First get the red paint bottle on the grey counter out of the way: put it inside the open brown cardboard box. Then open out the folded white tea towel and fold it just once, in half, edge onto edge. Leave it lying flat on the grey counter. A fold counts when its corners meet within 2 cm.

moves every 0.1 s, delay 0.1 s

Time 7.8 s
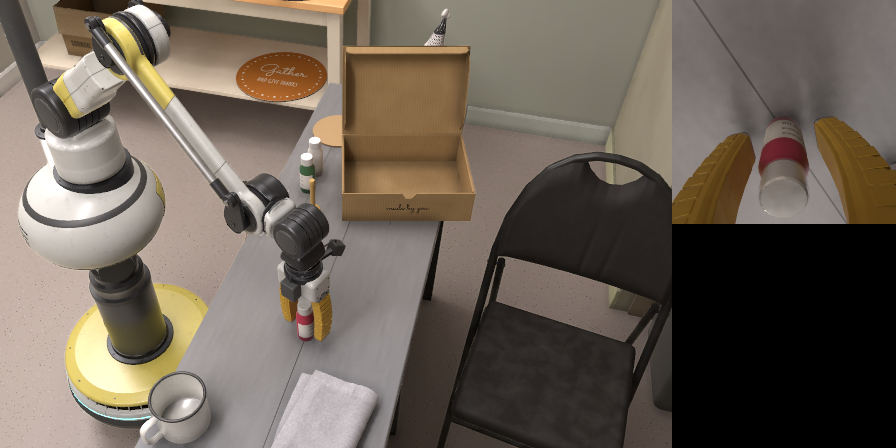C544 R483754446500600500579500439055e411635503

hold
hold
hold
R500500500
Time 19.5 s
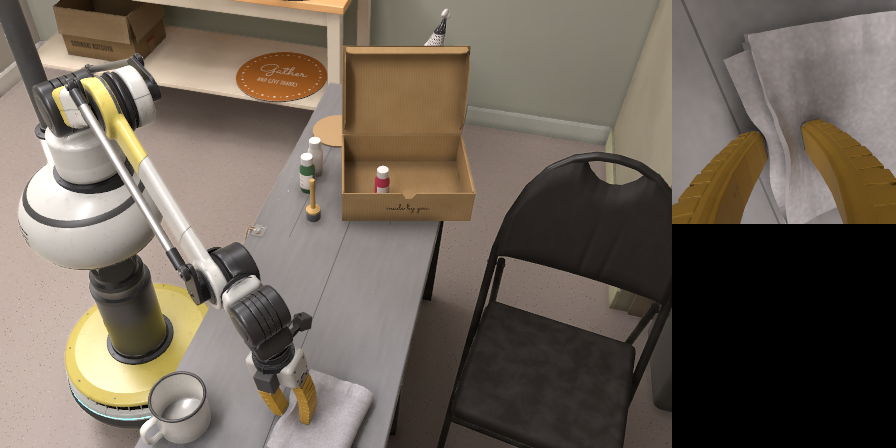C544 R479758401515599494590483461027e407651483

R506500497500500500490
R506501497
R506500498500500500493
R506500497500500500493
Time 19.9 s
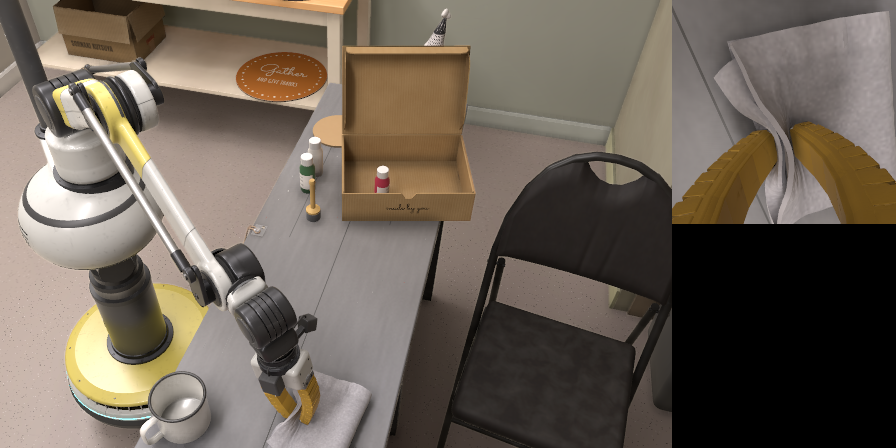C544 R481757399516599494590483461009e408653483

R506501497
R507502497
R506501498
R504501499
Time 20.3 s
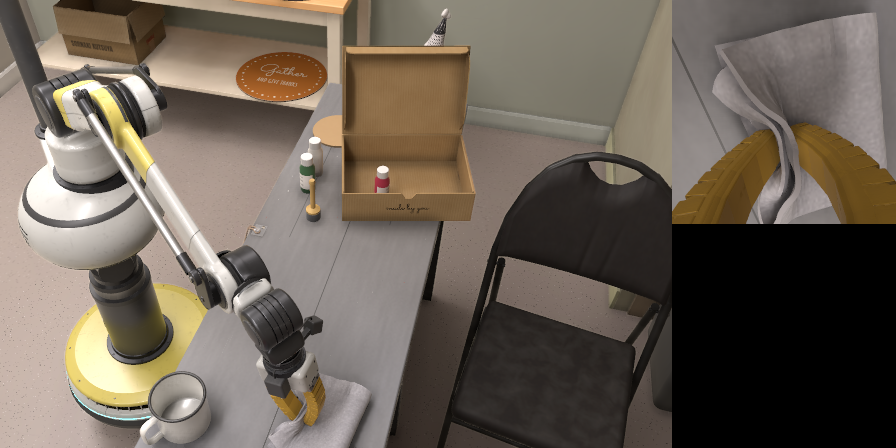C544 R484757398515599494590483461007e409655482

hold
hold
R501492502
R501480505500499500500
R500464509500499501500
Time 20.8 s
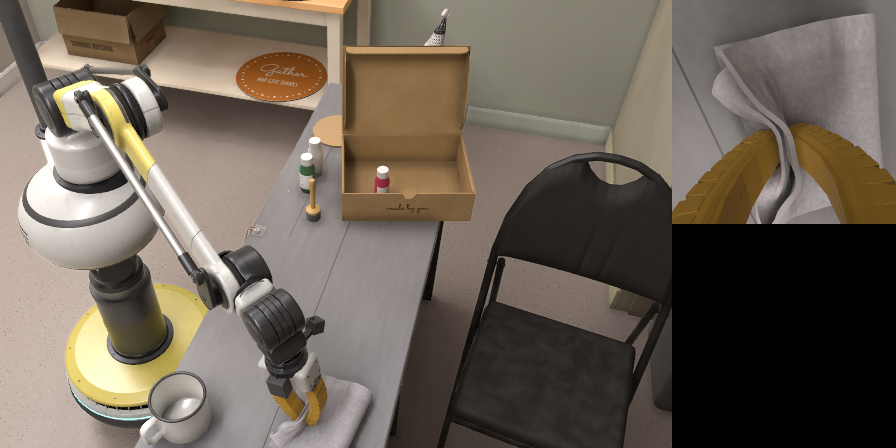C544 R484756398515599494590483461007e409655483

R499453511500498502500
R499448513
R498446514501499502500
R495446518501499502500
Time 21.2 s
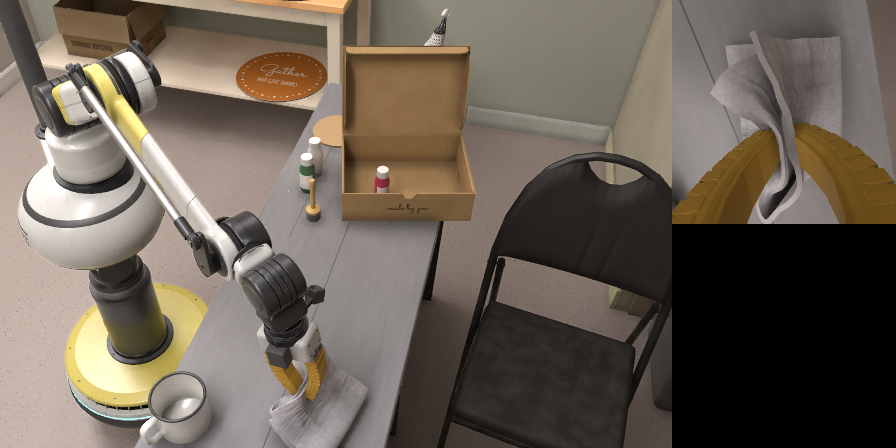C544 R484739403514599494592485463007e407645488

R492450523501498502500
R488456530501498502500
R483461536501498502500
R477469541501498502500
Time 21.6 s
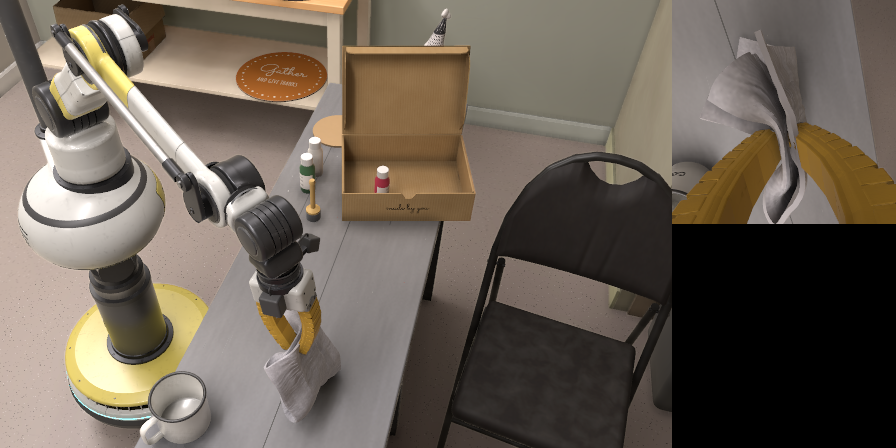C544 R481718412511599495593488465007e402632496

R474477543501498502500
R473484545501498502500
R472488547501498503500
R471489548502498503500
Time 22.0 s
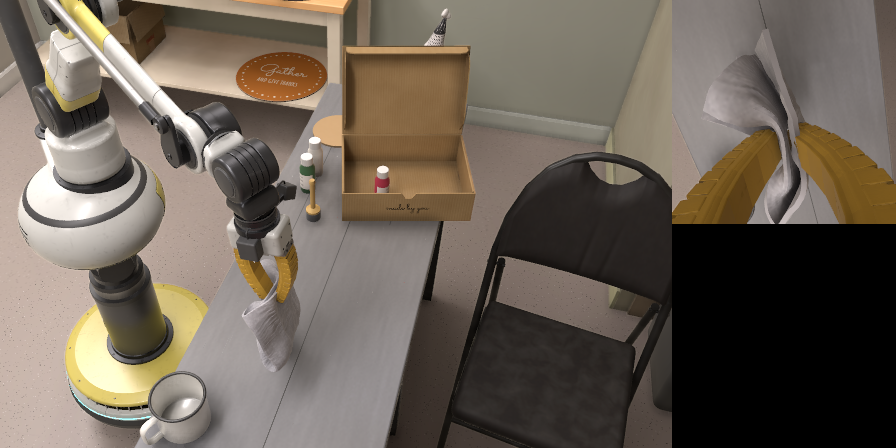C544 R471707429509600496594490467007e391617510

R471489548502498502500
R471489547502498502500
R471489547502498503500
R471488548
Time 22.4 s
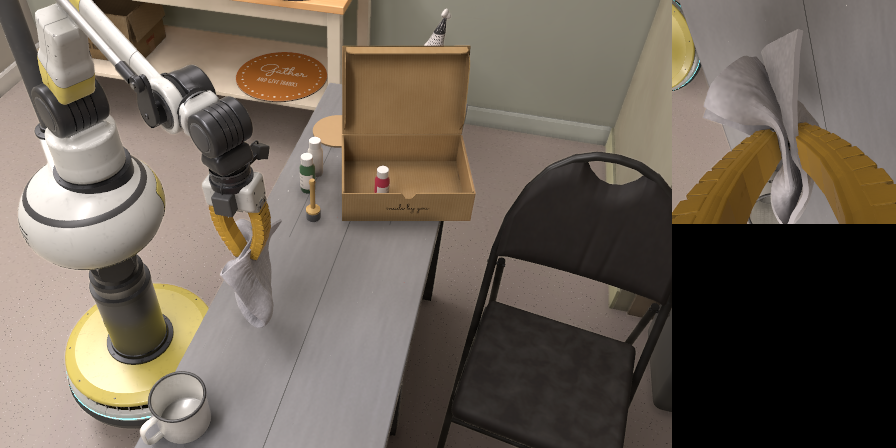C544 R458703449506600497595493470007e379607525

R471489547501498503500
R471489547502498503500
R472489546502498502500
R474490548502498502500
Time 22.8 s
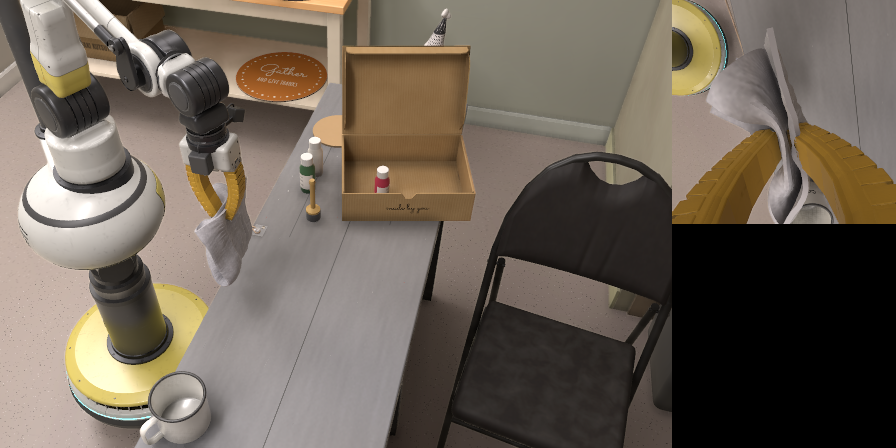C544 R446698468503600498596497472007e365602540

R479494546502498503500
R501507529
R524520509
R538528495
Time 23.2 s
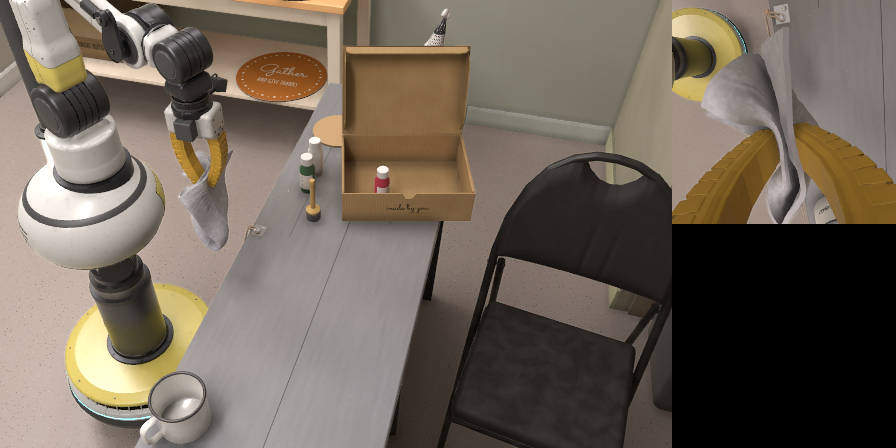C544 R438696486500600499597499474007e354601550

R539528491
R538528489
R538530488
R538532489
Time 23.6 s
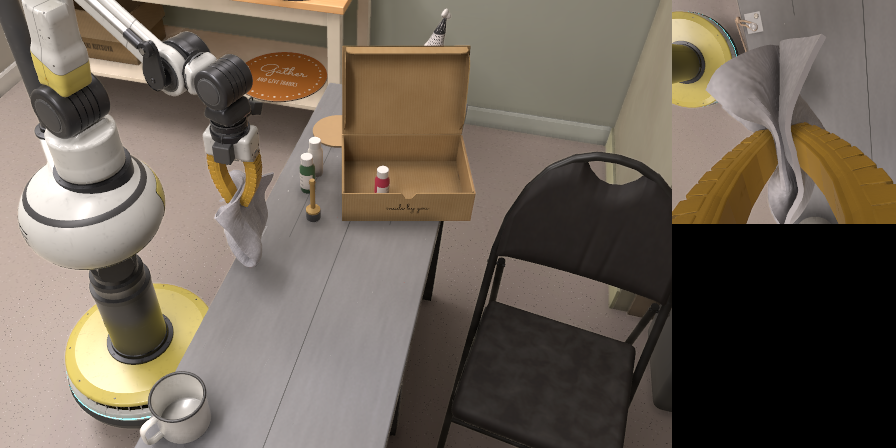C544 R454708483499600500597501474007e370603539

R537533490
R537534490
R537534489
R537534489
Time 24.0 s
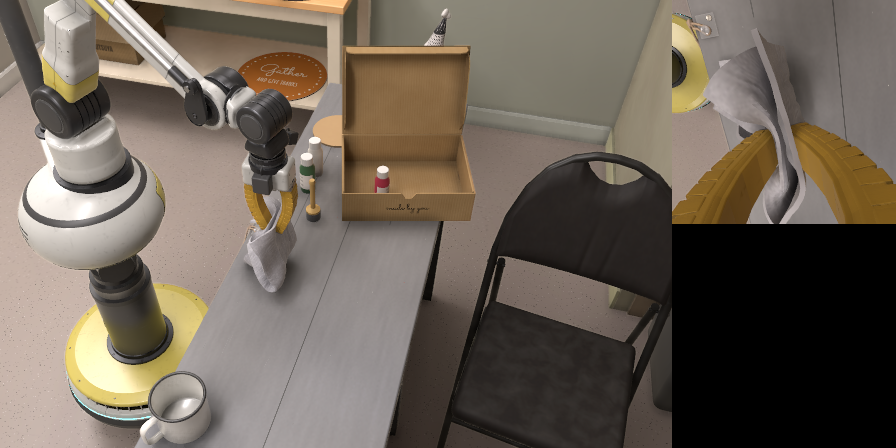C544 R469722479499600500597501474007e387609529

R537534489
R537534489
R537534489
R536534489
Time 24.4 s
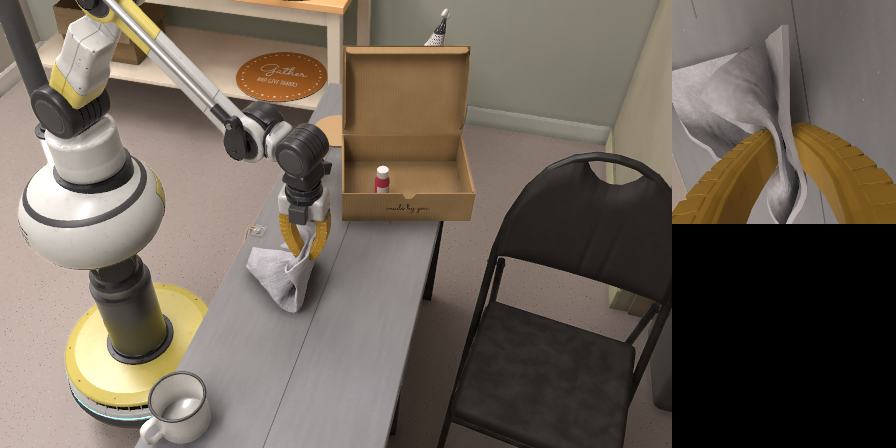C544 R485736474499600501597501474007e404619521

R535533490
R530530492
R525527493
R519523494
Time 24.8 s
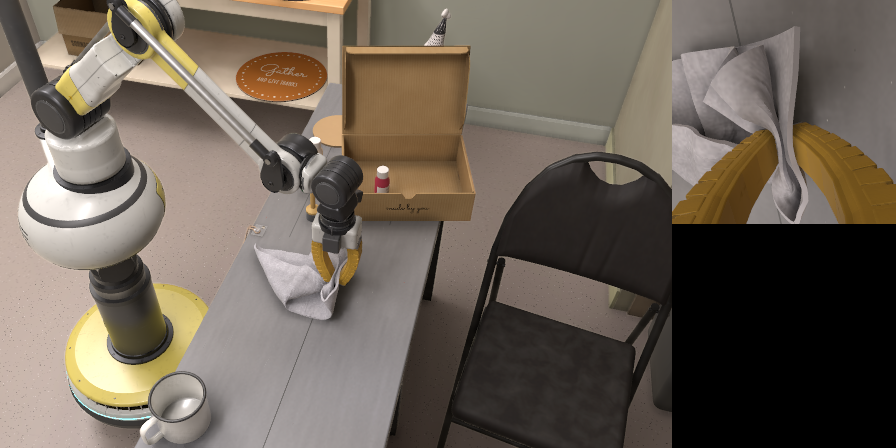C544 R499750470499600501597501474007e417633515

R514518496
R507509498
hold
hold
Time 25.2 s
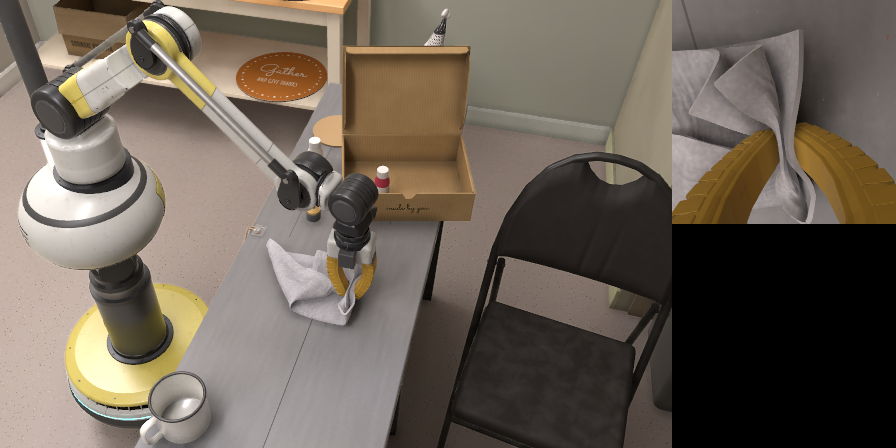C544 R505757469499600501597501474007e423640513

R500501500
R500501500500500500524
hold
hold
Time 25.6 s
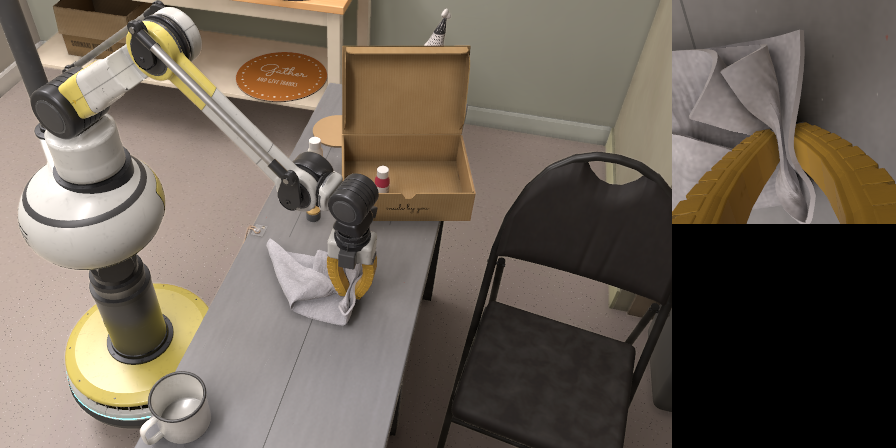C544 R505757469499600501597501474007e423640513

hold
hold
R503498499
R508493498500500500515
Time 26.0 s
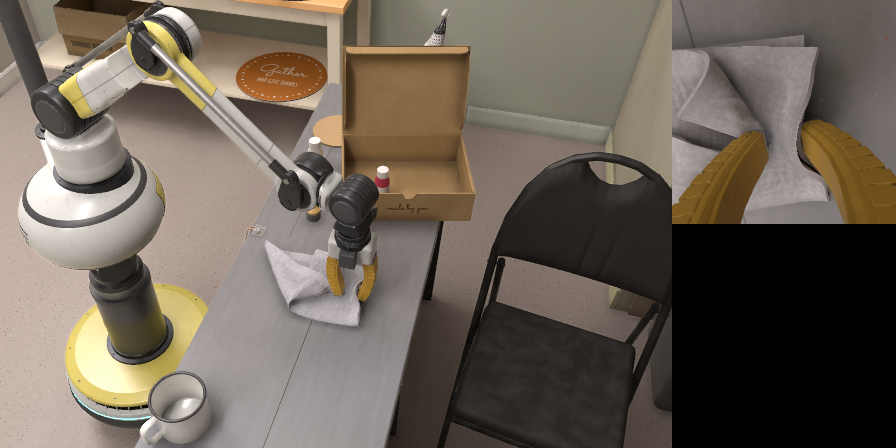C544 R505757469499600501597501474030e423640513

R507486499500505499500
R500479503500512499512
R491475508501518499500
R484478512502521500500
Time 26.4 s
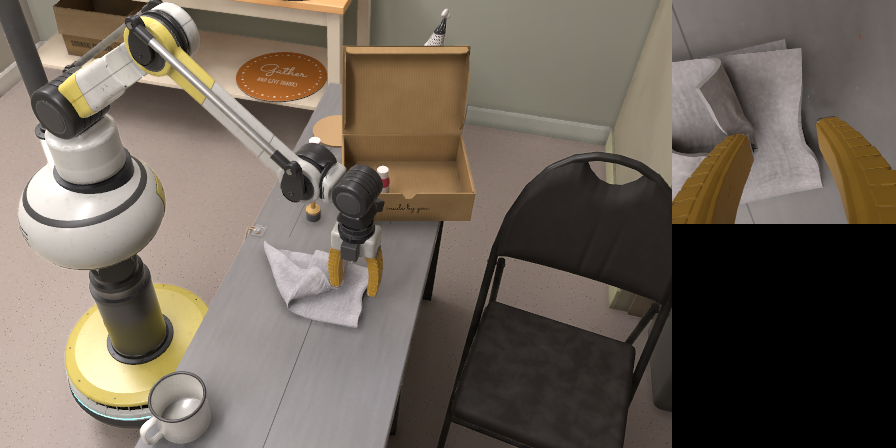C544 R506751469500600501593500463058e422639513

R478486515502524500500
R473493518502527500500
R470497521502528501500
R468500522502528501500
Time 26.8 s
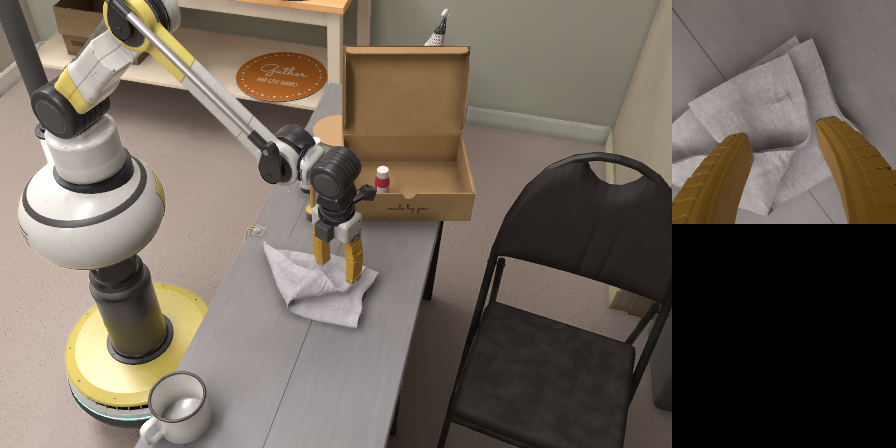C544 R497745476502600503574501433058e414629517

R468500522503528501500
R468500522503528501500
R468500522503528502500
R469500522503528502500
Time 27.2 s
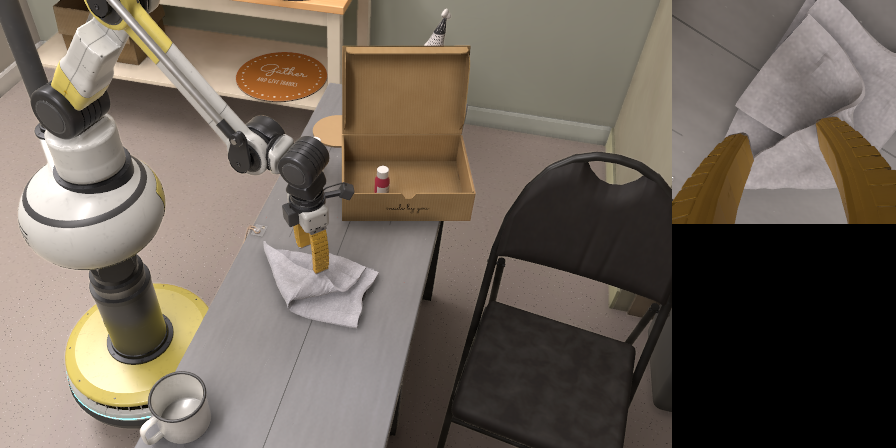C544 R483746485503600505541504409058e406621521

R469501522503528502500
R470502521503527502500
R471504520503526503500
R471506520503525503500
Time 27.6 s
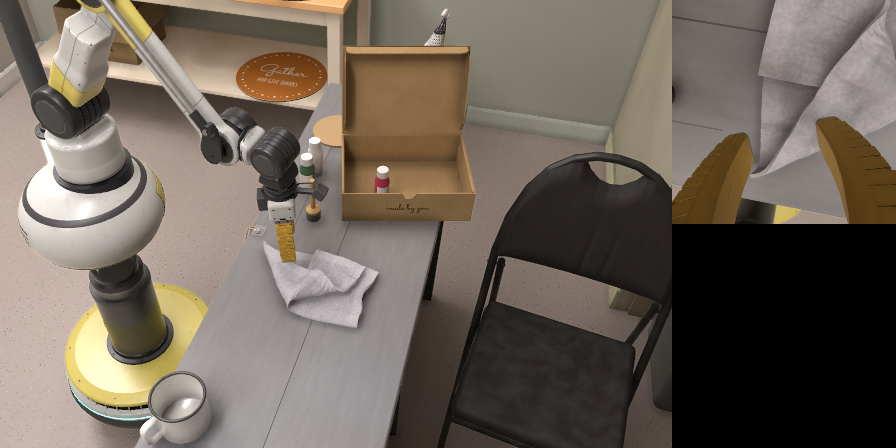C544 R470746494503600508502508400058e399615525

R476507516502520502500
R482507513502515501500
R489505508502509501500
hold
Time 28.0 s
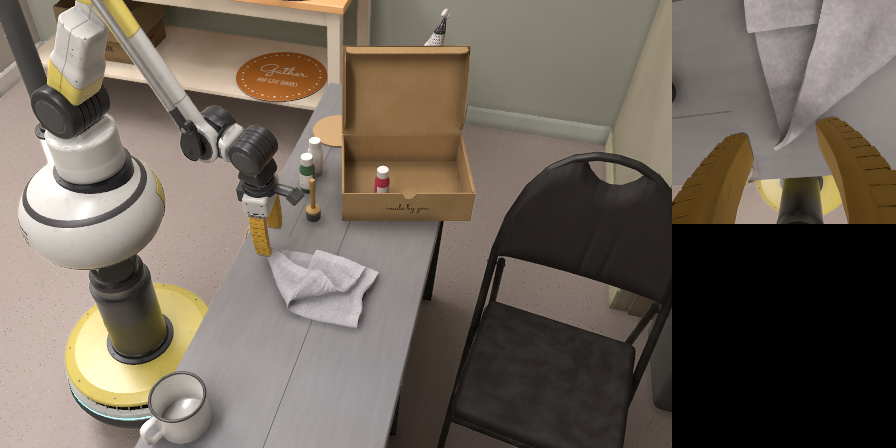C544 R461749500504599510476511404058e395612528

hold
R500500500
hold
R504499498499497500500
R511498495498491499500
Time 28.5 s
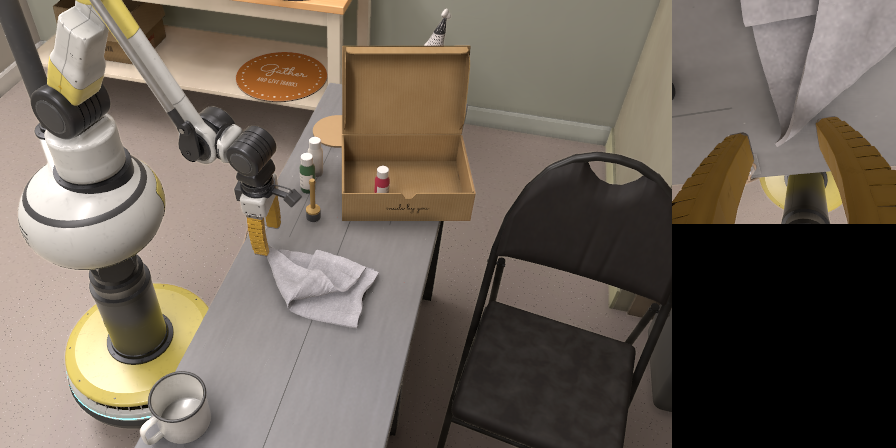C544 R460749500503599511474511404058e395612527

R520496492498484498500
R528494489497477497500
R533493486496473497500
R536494485495470496500
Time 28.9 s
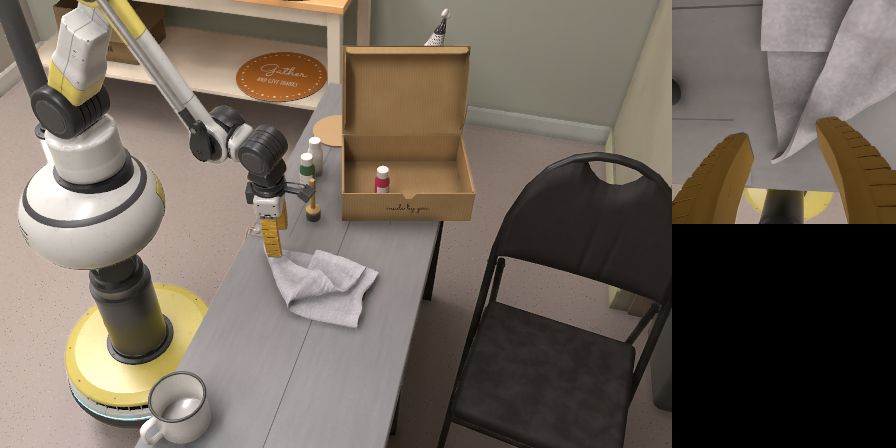C544 R468748497504600508495509400058e397614527

R536495485495470496500
R535497486495472497500
R534498486495472497500
R532500487495473498500
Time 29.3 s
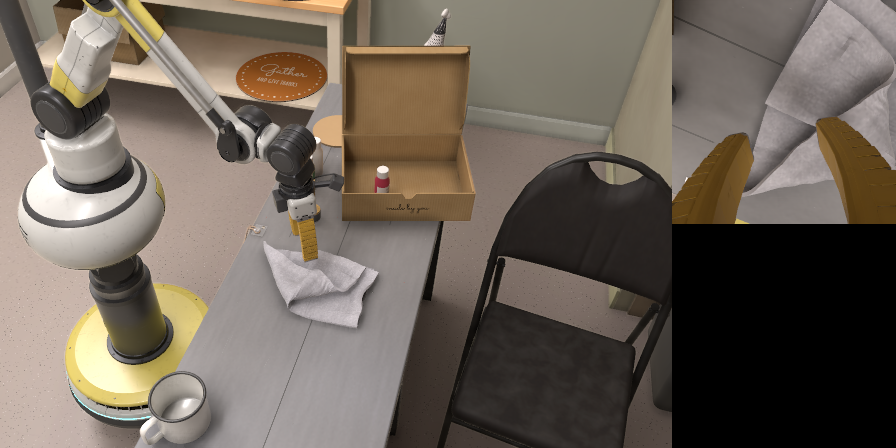C544 R483745491505600504537502407058e403618525

R532500486495473498500
R532502487495474498500
R531503487495475498500
R530503487495476498500
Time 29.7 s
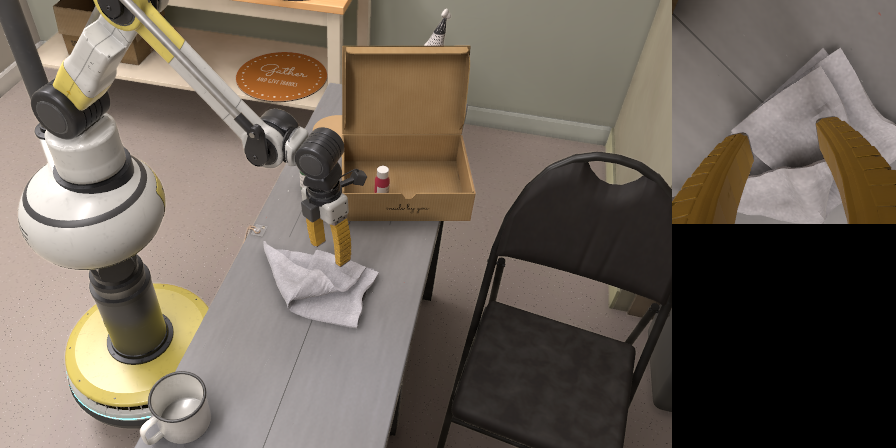C544 R496745486507600500569495428058e410623523

R526503489495478499500
R520503492496483499500
R512502495498490499500
R505501498499496499500
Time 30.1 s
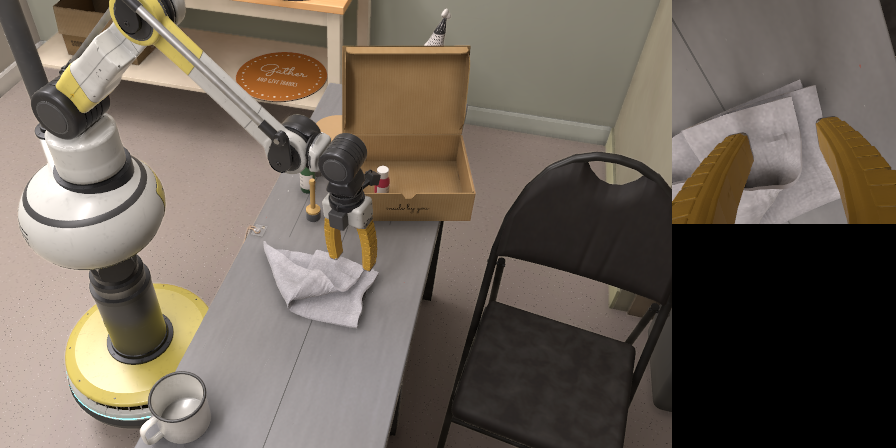C544 R507747482508600496588491453058e416629522

hold
hold
R500501500500500500488
R501507500
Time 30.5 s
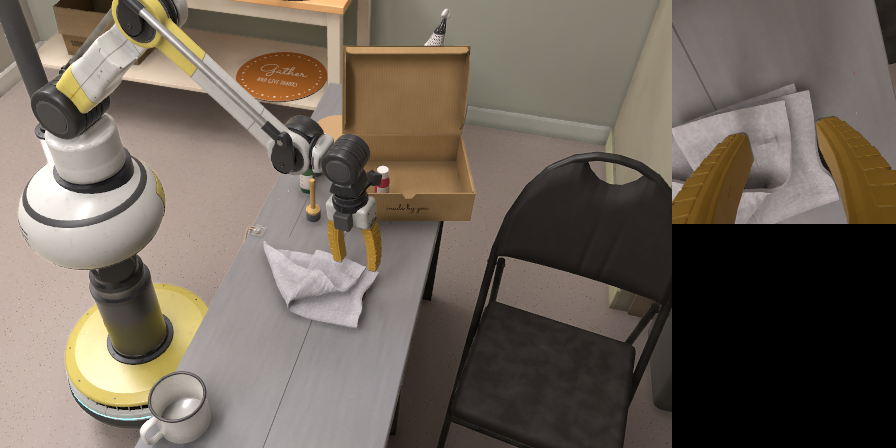C544 R508747481509599496589490456058e417629521

R501513501500501500500
R501518501500502500500
R501520501
R501519501500501500500
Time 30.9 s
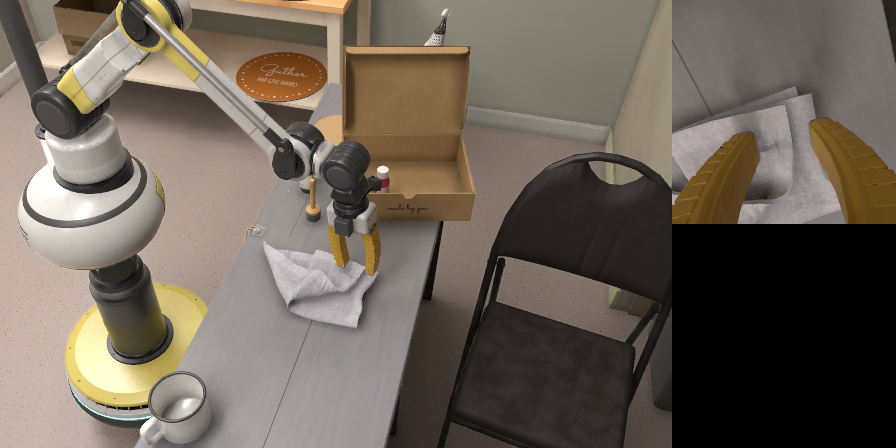C544 R509752481509599495589490455047e419632521

R502516501500501500500
R501509501
hold
R501502500500500500490
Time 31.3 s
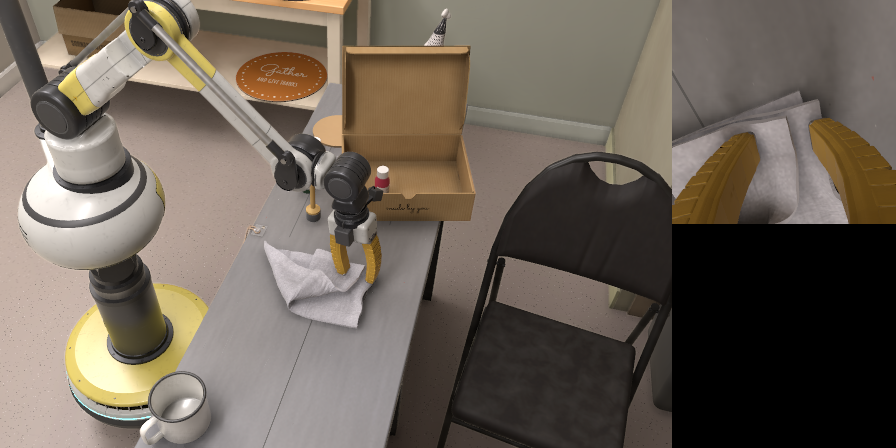C544 R509758482509599495588490454046e422635520

hold
hold
hold
hold
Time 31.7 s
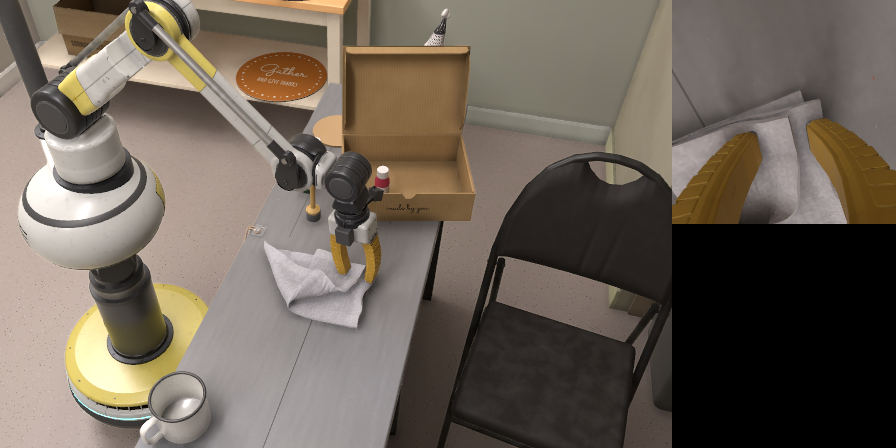C544 R509758482509600496588490454037e422635520

hold
R500502500500500499490
R499502501
R497502501500500500490
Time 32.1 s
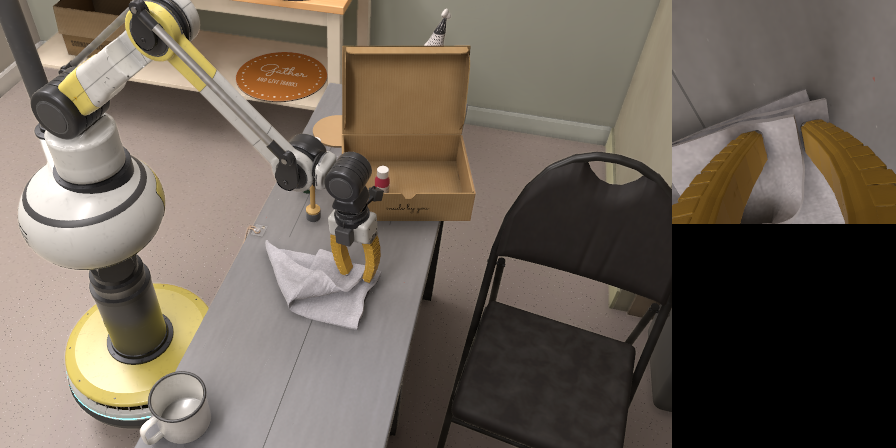C544 R509758482509600496588490454028e422635520

R496503502
R495503502500500500490
R495502503
R495502502500500500495
